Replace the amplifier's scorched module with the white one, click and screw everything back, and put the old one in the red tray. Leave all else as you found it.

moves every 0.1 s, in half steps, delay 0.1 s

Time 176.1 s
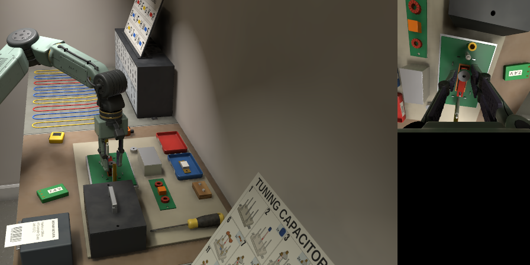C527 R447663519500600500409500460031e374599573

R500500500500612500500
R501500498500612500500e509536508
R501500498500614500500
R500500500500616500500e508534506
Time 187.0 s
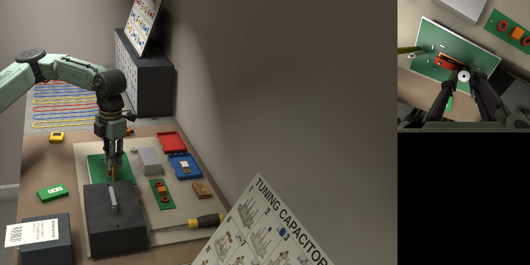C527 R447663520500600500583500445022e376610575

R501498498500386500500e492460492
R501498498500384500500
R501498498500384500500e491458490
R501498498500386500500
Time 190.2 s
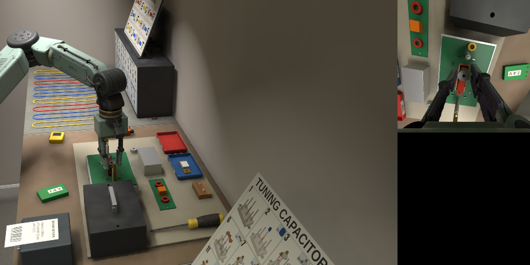C527 R447662519500600500412500453030e374598572

R498502499500526500500
R498502499500572500500
R500500500500606500500e509536508
R500500500500614500500
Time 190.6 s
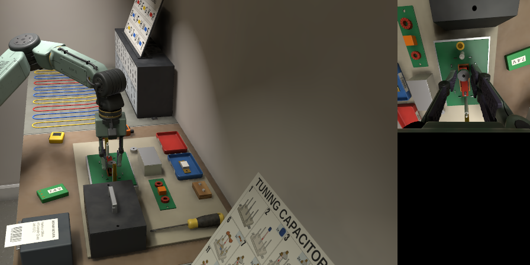C527 R447663519500600500401500487030e374601573

R501500498500614500500
R501502498500614500500e511534505
R500500500500616500500
R498500499502616501500
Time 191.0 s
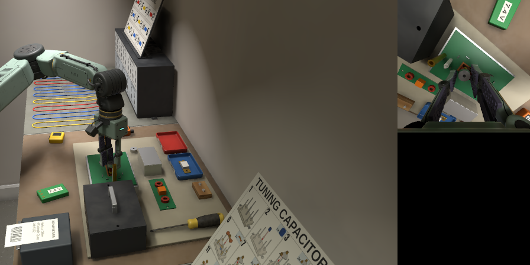C527 R447663519500600500433500574030e376611575

R500500500500616500500e510530502
R500500500500616500500
R500500500500614500500e500500500
R500500500500614500500e499486497
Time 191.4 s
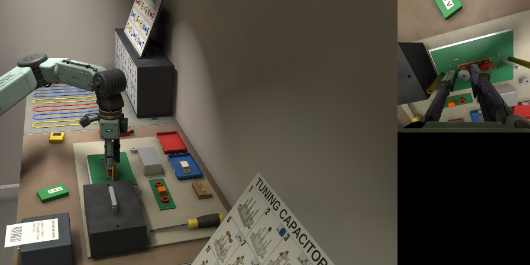C527 R447663519500600500514500599030e378616576

R500500500500616500500
R498500499500614500500e500502500
R500500500500616500500e496488500
R499500502500614500500
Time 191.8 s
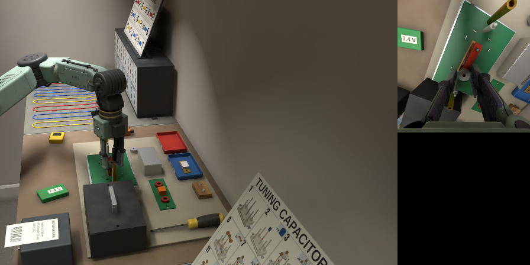C527 R447663519500600500579500561030e378616576

R500500500500614500500e499504502
R500500500500616500500e499486497
R500500500500616500500
R500500500500614500500e504510500
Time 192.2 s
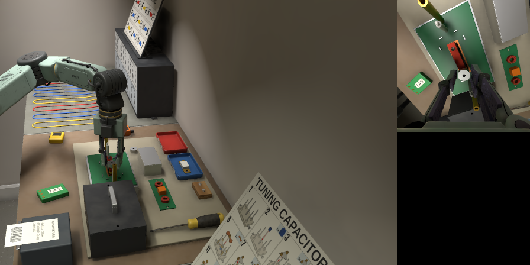C527 R447663519500600500595500470030e378616576

R500500500500616500500e496488500
R499500502500614500500e495496502
R499500502500616500500e497500501
R502500501500616500500e501494498
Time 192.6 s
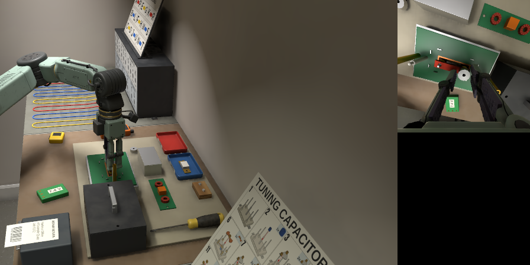C527 R447663519500600500539500408030e378616576

R500500500500616500500e503502499
R501500498500614500500
R500500500500592500485e506526502
R500500500500544500500
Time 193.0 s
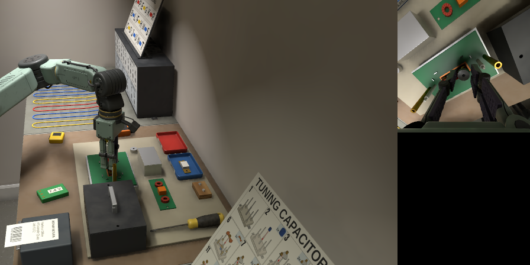C527 R447663519500600500460500408030e379619576

R500500500500510500500
hold
hold
hold
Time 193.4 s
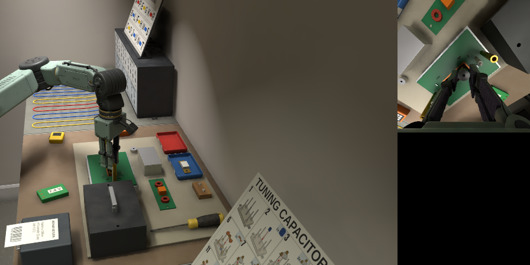C527 R447663519500600500456500410023e379619576

hold
R500500500500500500490
R500500500500474500500
R500500500500428500500e494480499
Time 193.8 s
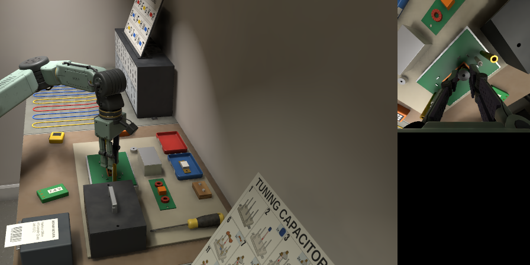C527 R447663519500600500463500407023e379619576

R500500500500396500500e489470500
R500500500500386500500e490466498
R500500500500386500500
R500500500500386500500e491466496
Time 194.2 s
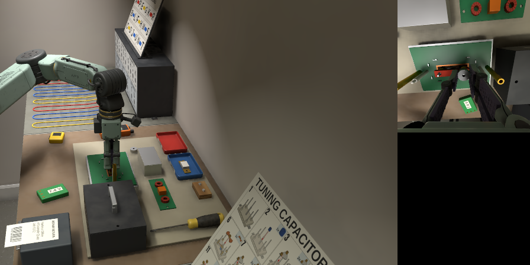C527 R447663519500600500542500409023e377612575

R500500500500384500500
R500500500500386500500e490462493
R498500499500384500500
R498500499500384500500e491458490
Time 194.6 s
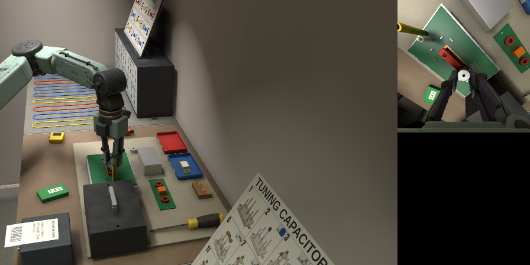C527 R447663519500600500597500474023e375604574

R498500499500384500500
R498500499500386500500e500490496
R498500499500386500500
R498500499500384500500e503500497
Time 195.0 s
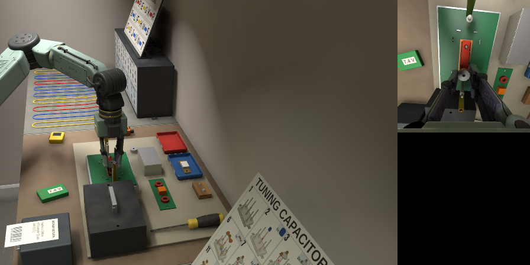C527 R447662519500600500582500557023e374599573

R498500499500384500500e503502499
R498500499500388500500e503498497
R499500497500386500500e503500499
R499500497500384500500
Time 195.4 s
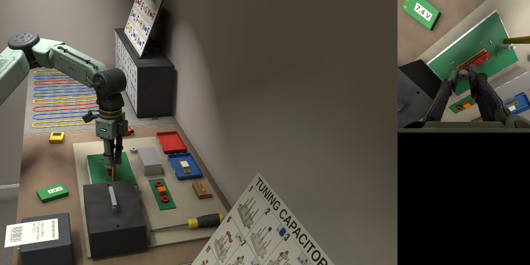C527 R447662519500600500509500600023e374599573

R499500497500386500500e504504500
R501500498500386500500
R501500498500386500500e502504501
R501500498500384500500
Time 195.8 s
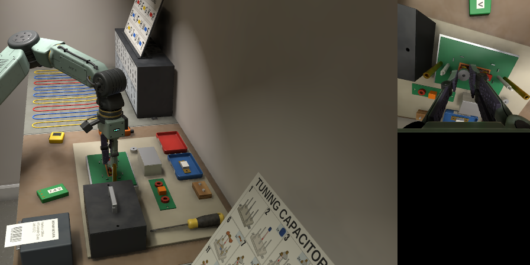C527 R447662519500600500430500572023e374599573

R501500498500384500500e506512502
R501500498500384500500
R501500498500384500500
R500500500500384500500
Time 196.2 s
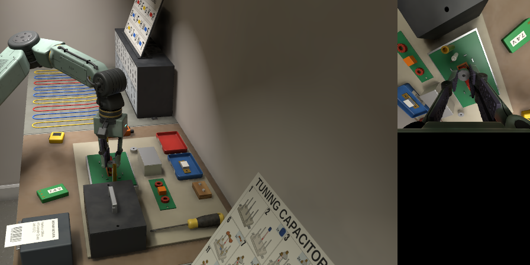C527 R447662519500600500400500493023e374597572

R500500500500408500500
R501500498500456500500
hold
hold
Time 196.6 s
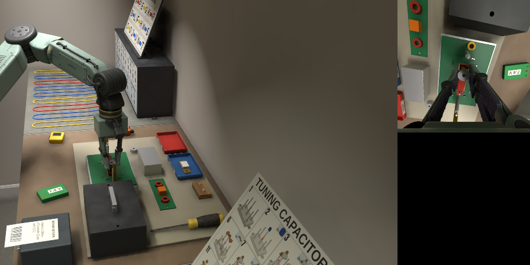C527 R447662519500600500412500453023e373594571

R500500500500500500510
R500500500500500500508
hold
hold
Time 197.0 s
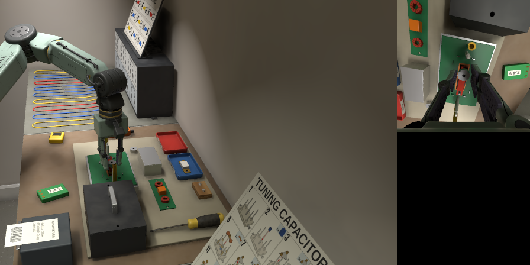C527 R447662519500600500412500453031e373594571

R500500500500508500500
R500500500500548500500e502514505
R500500500500592500500
R500500500500612500500e510542513
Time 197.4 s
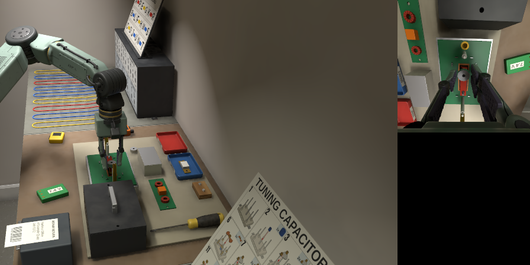C527 R447662519500600500403500477031e373595571

R501502498499614502500
R501502498499616502500e511538509
R500500500500616500500
R500500500500616500500e508536508
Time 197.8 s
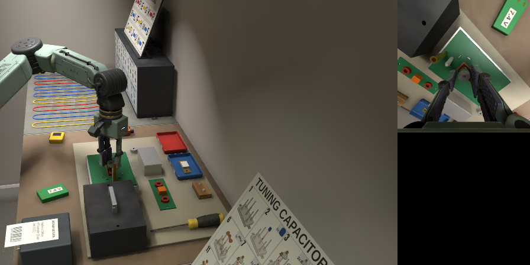C527 R447662519500600500425500567031e376606574

R500500500500618500500
R500500500500616500500e509534504
R498500499500612500500
R500500500500616500500e507530503
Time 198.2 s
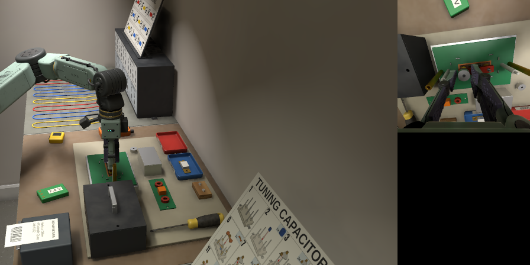C527 R447662519500600500503500600031e377614576

R500500500500616500500e499504502
R500500500500618500500e498490499
R498500499500614500500
R500500500500616500500e499506502
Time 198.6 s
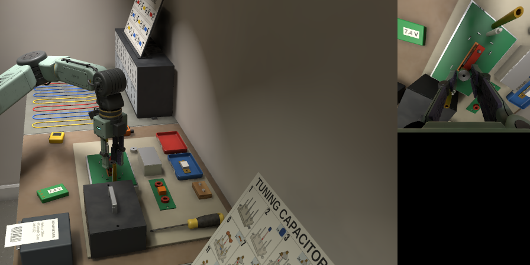C527 R447662519500600500579500561031e378616576

R500502500500614500500e499488497
R500500500500616500500e500498500
R500500500500616500500e502508501
R499500502500618500500e498494499
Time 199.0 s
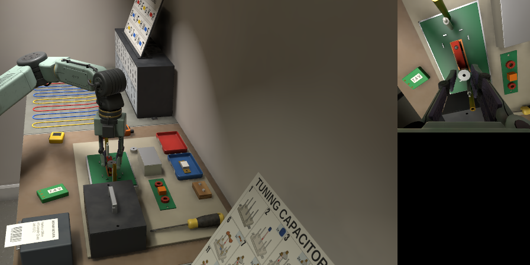C527 R447662519500600500600500491031e378615576

R499500502500618500500e501496498
R500498500500618500500e500498500
R500500500500614500500e498492499
R500500500500616500500e503502499
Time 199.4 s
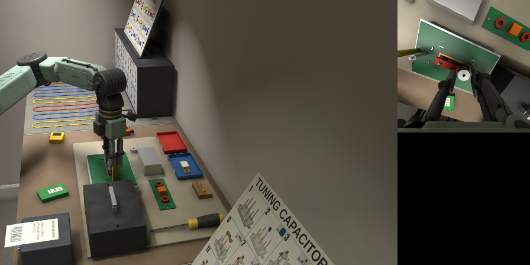C527 R447662519500600500547500412031e378615576

R500500500500614500500
R502500501500614500500e507534503
R502500501500606500484e509524500
R500500500500564500500
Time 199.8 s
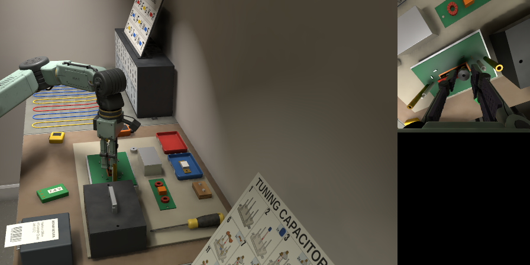C527 R447662519500600500465500406030e379620576

R501502498500524500500
R500500500500504500500
hold
hold
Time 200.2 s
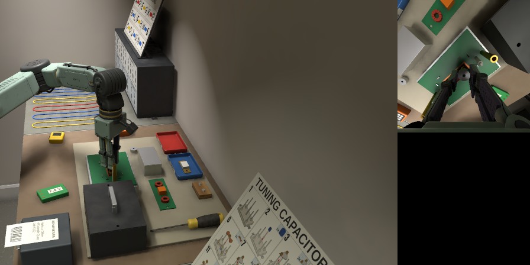C527 R447662519500600500456500410023e379621576

hold
hold
R500500500500492500500
R500500500500450500500e496486500
